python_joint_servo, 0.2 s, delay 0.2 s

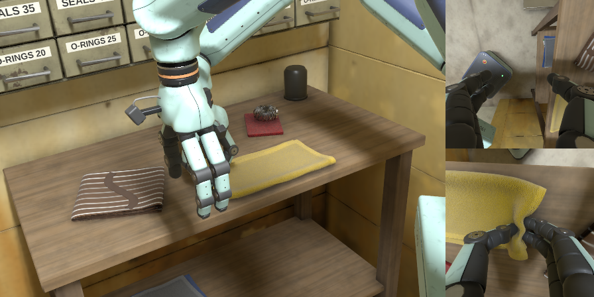R joints 29 45 22 88 -67 69 -47, 614 -410 26, -7 -7 -99, 70 71 -10, 7, tips 0 -15 174, 15 15 176, -15 14 176. L joints -60 51 -37 85 -8 74 140, 543 -102 194, 0 0 -100, 72 -70 0, 109, tips 0 67 177, 15 -65 179, -15 -65 178. Torso joints 515. Camera 274 543 610, 28 -85 -46, -96 -27 -7
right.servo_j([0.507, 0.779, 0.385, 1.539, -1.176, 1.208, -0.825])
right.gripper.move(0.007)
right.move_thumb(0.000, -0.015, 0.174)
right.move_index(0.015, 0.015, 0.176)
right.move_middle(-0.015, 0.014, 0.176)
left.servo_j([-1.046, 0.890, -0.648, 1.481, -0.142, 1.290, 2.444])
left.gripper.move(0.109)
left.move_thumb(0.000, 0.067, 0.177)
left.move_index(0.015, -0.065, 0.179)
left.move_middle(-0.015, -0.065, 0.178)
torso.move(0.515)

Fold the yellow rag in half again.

right.servo_j([0.577, 0.674, 0.485, 1.604, -1.119, 1.199, -0.868])
right.gripper.move(0.000)
right.move_thumb(0.000, -0.004, 0.170)
right.move_index(0.015, 0.005, 0.174)
right.move_middle(-0.015, 0.006, 0.174)
left.servo_j([-1.046, 0.891, -0.648, 1.481, -0.141, 1.289, 2.445])
left.gripper.move(0.110)
